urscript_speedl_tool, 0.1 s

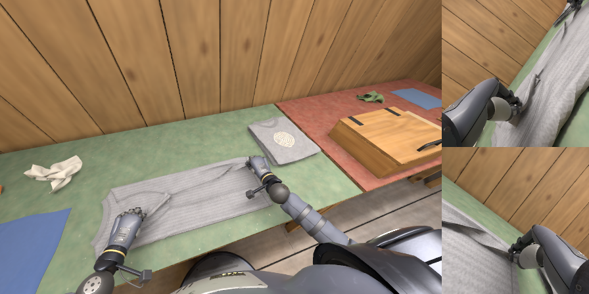R 137 597 420, -19 79 59, -23 -62 75, 0, tips 15 40 125, 22 52 126, 5 50 126, -13 47 122, -28 49 109. L -296 588 175, -18 81 56, -18 53 -83, 0, tips 13 -41 125, 21 -52 126, 3 -50 126, -13 -47 122, -28 -49 109. Base. Head -12 48. Camera 1427, 0 74 67, 100 0 0

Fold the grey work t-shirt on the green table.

speedl(in_tool([-0.001, 0.004, -0.007, 0.20, -0.03, -0.02]), a=5) # right
rq_move(255) # right
set_thumb([0.000, 0.000, 0.000]) # right
set_index([0.000, 0.000, 0.000]) # right
set_middle([0.000, 0.000, 0.000]) # right
set_ring([0.000, 0.000, 0.000]) # right
set_little([0.000, 0.000, 0.000]) # right
speedl(in_tool([0.000, -0.005, 0.006, -0.17, 0.03, 0.03]), a=5) # left
rq_move(255) # left
set_thumb([0.000, 0.000, 0.000]) # left
set_index([0.000, 0.000, 0.000]) # left
set_middle([0.000, 0.000, 0.000]) # left
set_ring([0.000, 0.000, 0.000]) # left
set_little([0.000, 0.000, 0.000]) # left
set_base([0.000, 0.000, 0.00])
set_head([0.00, 0.00])
